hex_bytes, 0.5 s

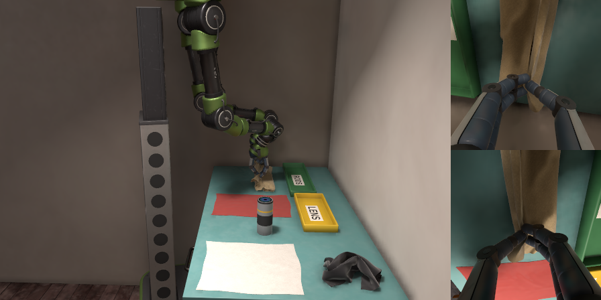R 161 632 1723, 6 100 -1, 100 -6 -5, 0, tips 0 -8 145, 12 2 147, -12 4 147. L 179 629 1911, 11 99 -1, -99 11 6, 0, tips 0 8 144, 12 -3 146, -12 -3 146. Base. Camera 1491, 0 28 96, 100 1 0

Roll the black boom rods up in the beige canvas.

80487E8CE8997F87FEFFF8008008008008008008008008007FC7848D271E7F6800FFF800800800800800800800800800800800800
